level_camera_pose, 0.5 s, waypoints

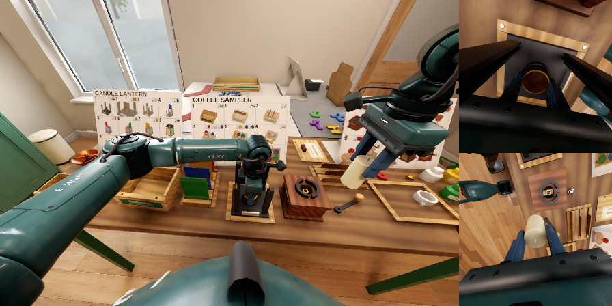R 296 239 239, 0 100 1, 7 -1 100, 39. L 72 462 312, -1 100 0, -7 0 -100, 46. Base. Camera 501, 0 65 76, 100 0 0
R574560310500600501507499600039 L518616328499600500493500400046 B500500500

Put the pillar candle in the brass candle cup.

R574560310500600501507499600000 L518616328499600500493500400060
